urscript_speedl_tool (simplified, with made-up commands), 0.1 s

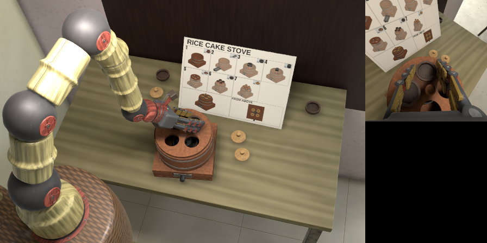R -74 1398 883, 61 74 29, 54 -12 -83, 57. Base. Camera 2368, -7 85 53, 100 8 0

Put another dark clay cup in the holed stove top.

speedl(in_tool([-0.003, 0.000, 0.001, 0.00, 0.00, 0.00]), a=5)
rq_move(126)
set_base([0.000, 0.000, 0.00])
